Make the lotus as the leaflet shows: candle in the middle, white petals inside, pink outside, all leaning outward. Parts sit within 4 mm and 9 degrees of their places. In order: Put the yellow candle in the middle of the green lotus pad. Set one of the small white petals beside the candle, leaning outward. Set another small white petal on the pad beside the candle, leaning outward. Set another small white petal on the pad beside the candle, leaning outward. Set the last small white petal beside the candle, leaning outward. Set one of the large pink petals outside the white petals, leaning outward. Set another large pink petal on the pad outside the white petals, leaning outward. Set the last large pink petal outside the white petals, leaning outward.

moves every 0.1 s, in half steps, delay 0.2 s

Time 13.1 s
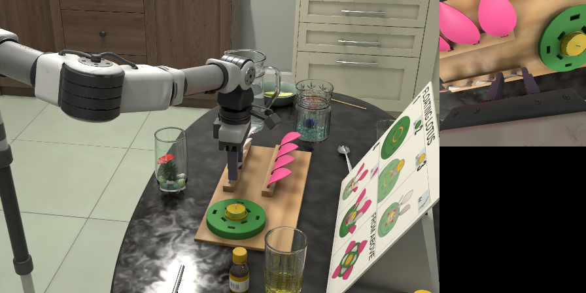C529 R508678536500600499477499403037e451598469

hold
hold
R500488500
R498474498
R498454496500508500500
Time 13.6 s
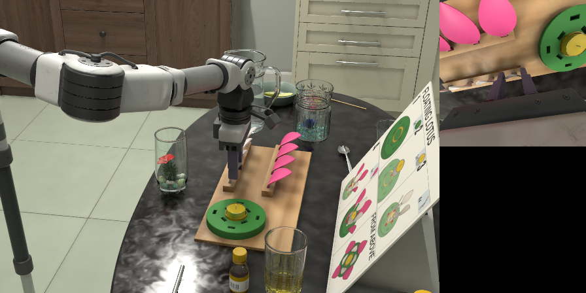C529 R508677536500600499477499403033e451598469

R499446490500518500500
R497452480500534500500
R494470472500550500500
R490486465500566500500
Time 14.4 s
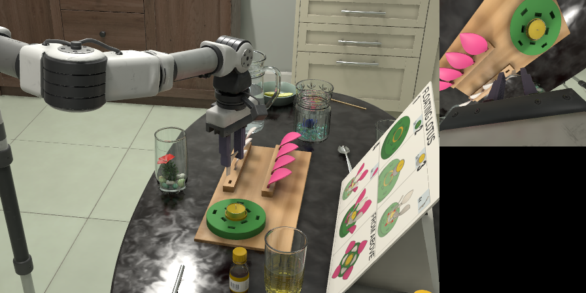C529 R506665527500600498430499428033e447591463

R490496457498580500500
R490496457498578498500
R488496457498578500500
R489496455498580500500
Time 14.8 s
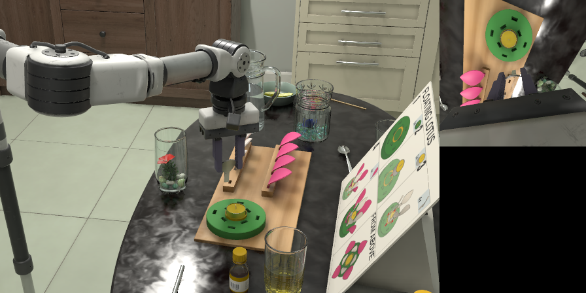C529 R504665519499600497403498476033e442590458

R489498455498580500500
R488498457498580500500
R488498457498578502500
R488502459498578502500
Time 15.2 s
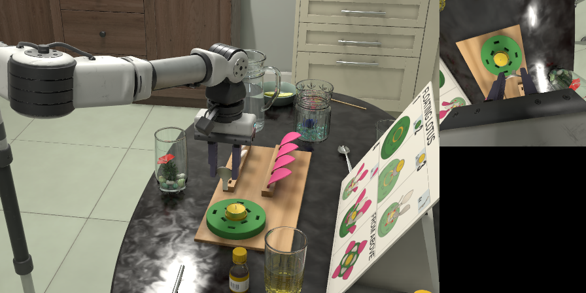C529 R502664510498600496405499530033e437589453

R490510459498574500500
R492522467500562500500
R493532476500546500500
R497530486500526500500
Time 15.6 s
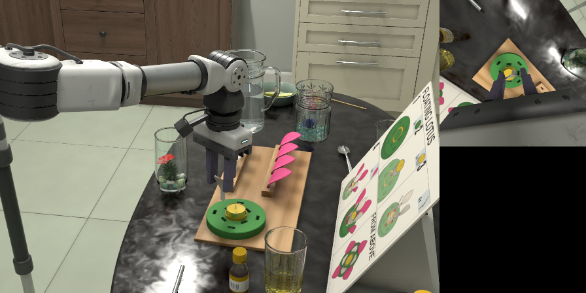C529 R500665502495600496433500574033e433588450

R498522494498512500500
R500510498500504500500
hold
hold
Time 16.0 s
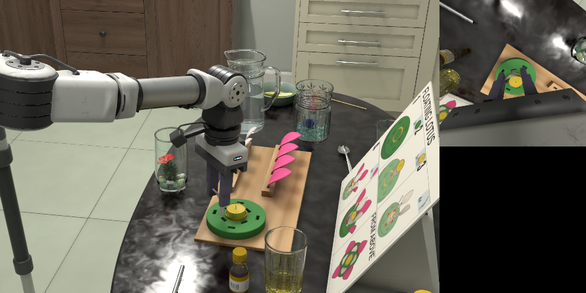C529 R499670499494600497447500585033e431591448

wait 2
R500502500
R504506500498502500500
R506510500
R506510500
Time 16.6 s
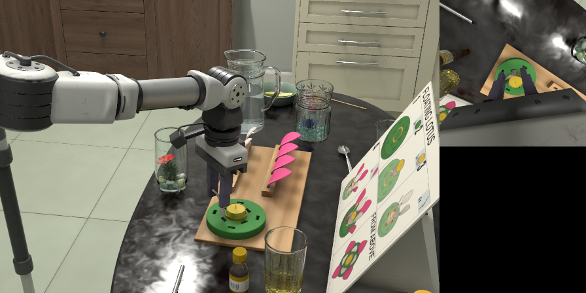C529 R499671499494600497447499585033e431591448

R502512500500502500500
R500512500
R500512500
R502510500
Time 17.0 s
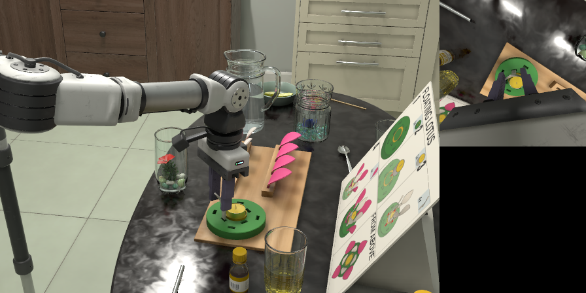C529 R500673499494600496448500585033e432592449

R502510500
R500510500
R500510500
R500510500
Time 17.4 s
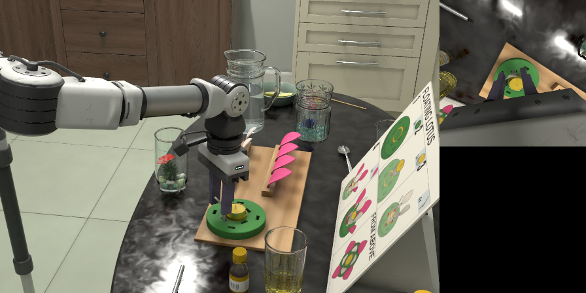C529 R500675499494600496448500585033e432593449

hold
hold
hold
R500500500500500500514
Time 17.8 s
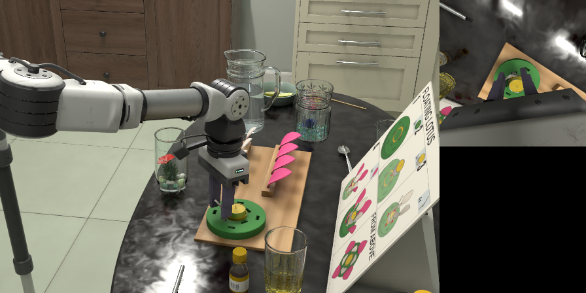C529 R500677499494600496448500585033e432594449

hold
hold
hold
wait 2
R500496500
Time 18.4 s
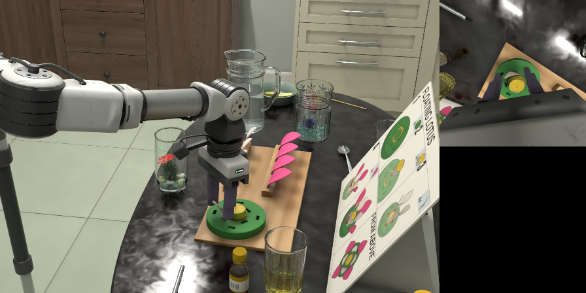C529 R500677499494600496448500585047e432594449

R500486502500496500500
R500470508498490502500
R499450518498476504500
R500444530496458504500
R501456544494440506500e527478524
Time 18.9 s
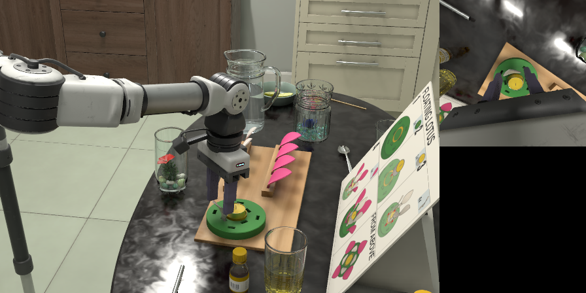C529 R500673500494600495444500583047e433593450

R503472554492426508500
R504486560492418508500
R504490560490416505500
R504496562488416503500
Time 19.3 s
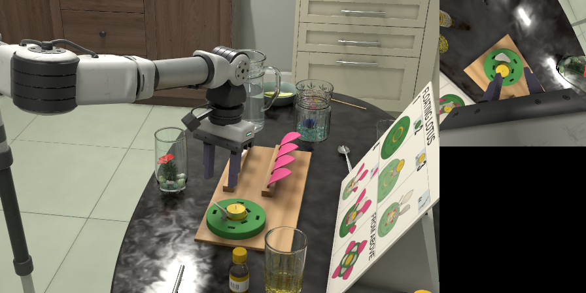C529 R500664509493599488414500552047e438588454

R506494562488416503500
R508494563488416501500
R508494563488416499500
R508494563490416495500
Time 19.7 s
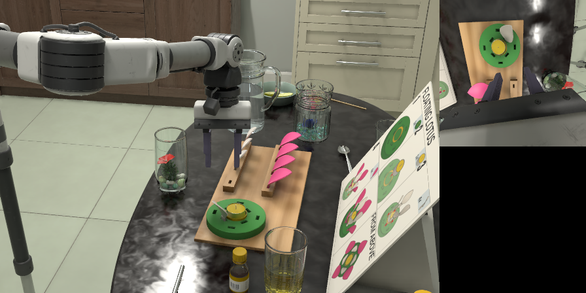C529 R502663522500598479400499495047e446584463

R508494565490414495500
R508494567490414493500
R510496569490416491500
R514500565493420490500
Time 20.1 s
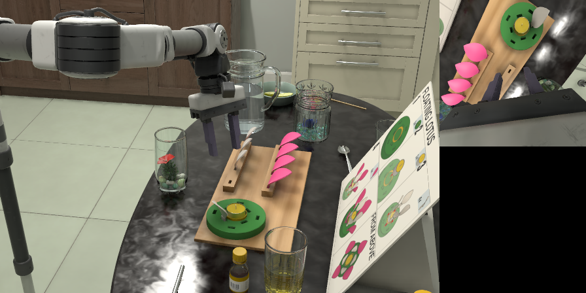C529 R503662534516596477420499440047e451581470

R515510559494426492500
R517522547496440494500
R516528535498456494500
R513524519500476496500
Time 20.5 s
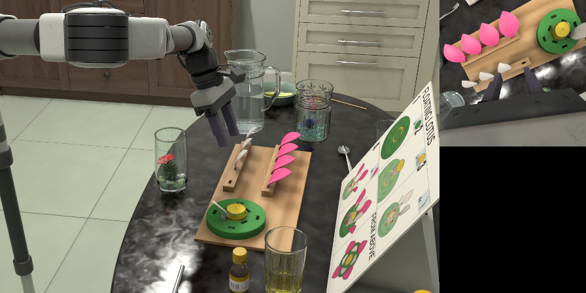C529 R506663547533593486462499407047e454579475

R508516506500490498500
R504508500
hold
hold
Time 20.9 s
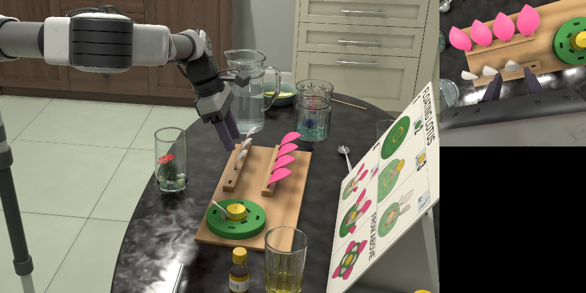C529 R508667550537593491477499403047e455582476

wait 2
R504508500502500500500
R510520499502500502500
R514532497
R516536497
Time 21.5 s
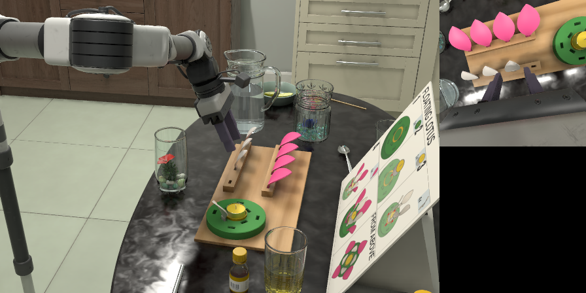C529 R508668550537593491477500403047e455582476

R514534497
R512526499
R506518498
R504508498
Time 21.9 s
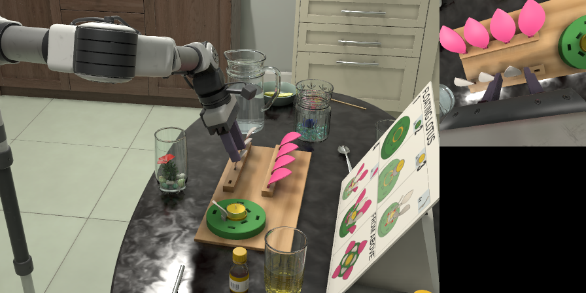C529 R511674550536593491477500403047e456586477

hold
hold
R500500500500500500484
hold
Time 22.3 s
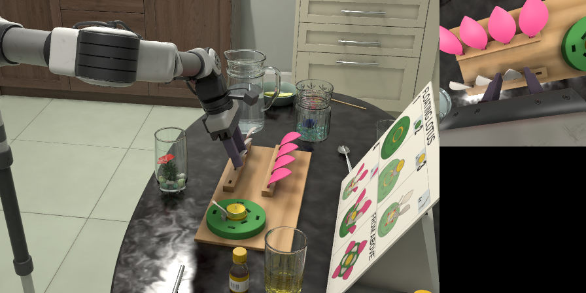C529 R512677550536593491477500403047e457588478

hold
hold
hold
hold
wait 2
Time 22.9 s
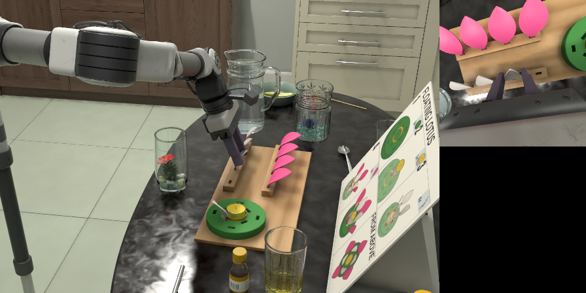C529 R512677550536593491477500403034e457588478

hold
R500490500
R500476500
R500454496500502500500
R501444490500504500500e489472485
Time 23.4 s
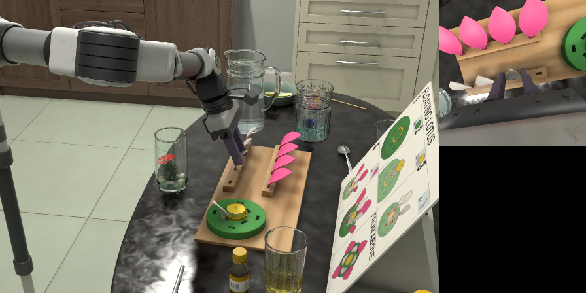C529 R512676550536593491477500403032e457587478

R502448468500514498500e482476473
R501462442500524498500
R503472408500536498500
R505476384498546498500
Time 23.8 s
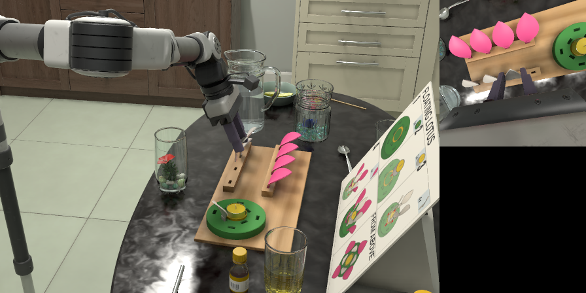C529 R512667547536593490474500404032e455582475

R504478368498554498500
R504484364498556498500
R504500366498554498500
R503518372496552498500
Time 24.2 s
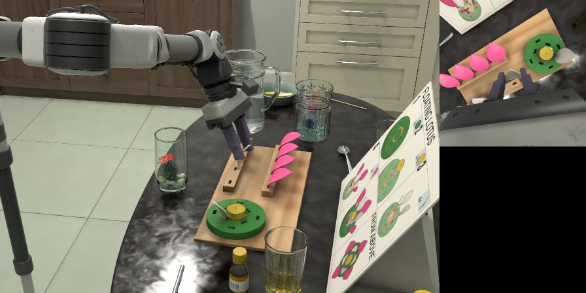C529 R513661526533592479446500416032e447578466

R502536396496544500500
R503544420498532500500
R501540454498518500500
R499528478500510500500
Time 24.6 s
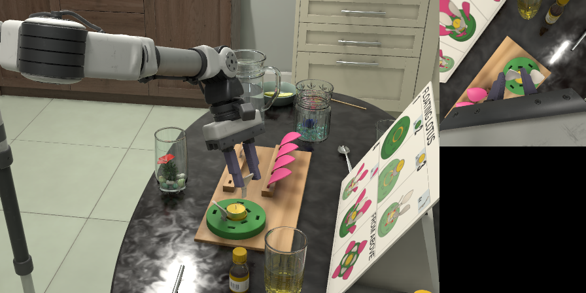C529 R514664501524591467420500440032e441579458

R500514496
hold
hold
hold
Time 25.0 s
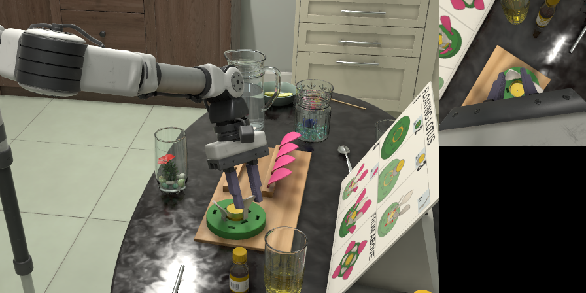C529 R514670494521591465415499448032e440582457

R500500500
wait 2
R500502502
R498504504498498500500
R498508506496498500500
R498510506
R500512504
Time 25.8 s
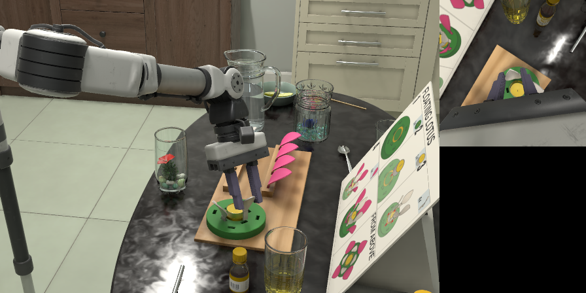C529 R514671495521591465415499447032e440582457

R500512500
R500510500
R500510500
R500510500
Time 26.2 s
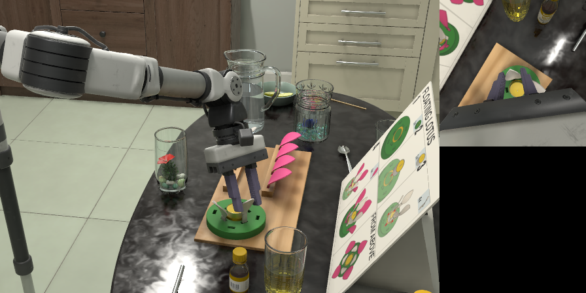C529 R514673495522591463415499447032e442584458

R500512500
R500512500
R500510500
hold
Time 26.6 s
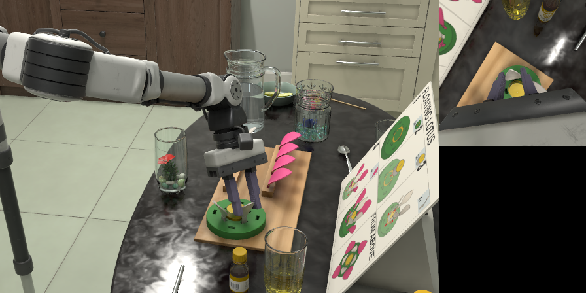C529 R514675495522590463415499447032e442585458

hold
R500502500500500502514
hold
hold
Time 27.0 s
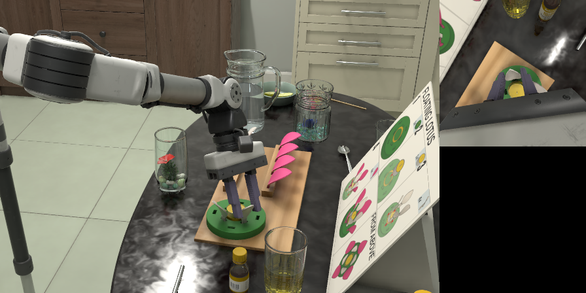C529 R514676495522590463415499447032e442585458

hold
hold
hold
R500496500
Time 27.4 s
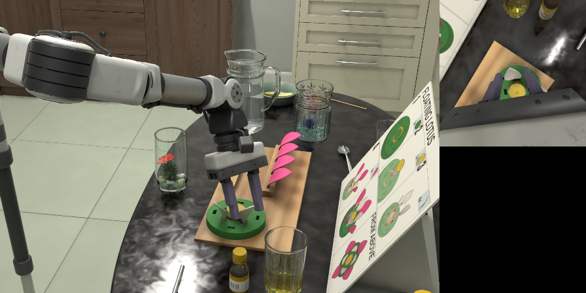C529 R514676495521591463415498447046e442585459

R500486500
R500472504500498500500
R499452516500494500500
R498444534500490500500
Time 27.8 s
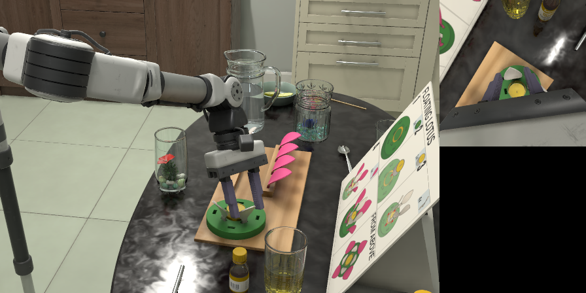C529 R514675495521591463415498447046e442585459

R497454560500482500500
R495470586502472500500e519488523
R494486610502464502500e528498532
R493490622502462502500e534502538
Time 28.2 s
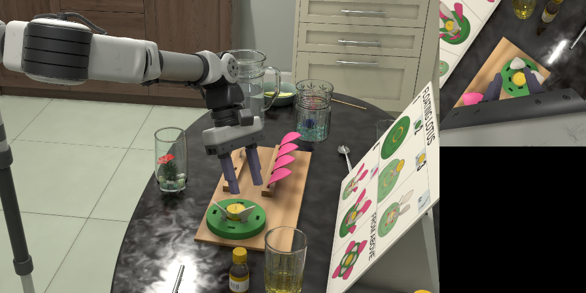C529 R513665504524591466421498439046e442579460

R493494626502460500500
R491494628502460500500
R491494626502460502500
R491494626502460502500
